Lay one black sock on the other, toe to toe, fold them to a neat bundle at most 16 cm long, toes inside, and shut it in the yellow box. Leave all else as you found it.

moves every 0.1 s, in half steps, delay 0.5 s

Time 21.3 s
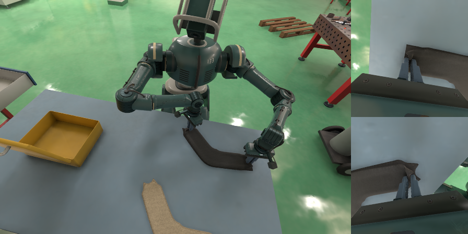C549 R525678386500600500449500586016e451615372 L597678338500600500401500511016e638629400

R502472487489500493518 L554458486501500508508
R512470471490500495500 L547444489501500508500
R518480465 L532444494500500506500
R515490474 L515464495501500504500
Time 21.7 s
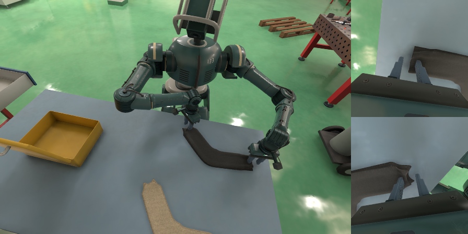C549 R521678391500600500449500586037e449615373 L603678337500600500401499511039e640629402

L506486498
L500498500500500500500
hold
hold
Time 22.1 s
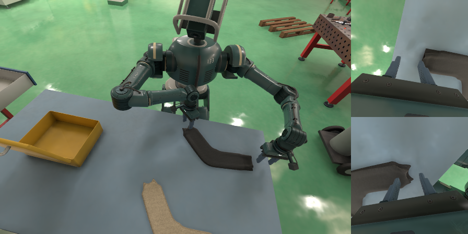C549 R522673387504600494450507586055e448612373 L612669335494600501401494511047e642625404

hold
hold
R497516505500498500500
R494530508
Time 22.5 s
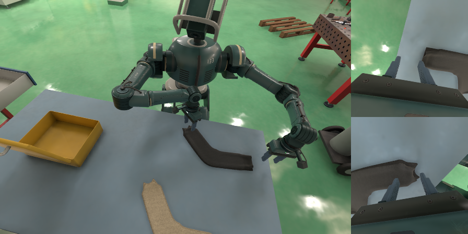C549 R524673385504600494449507586055e449612373 L614666334493600501401493511047e642624403

R494534508500498500500
R497528503
R500524500
R501520497
R503512497
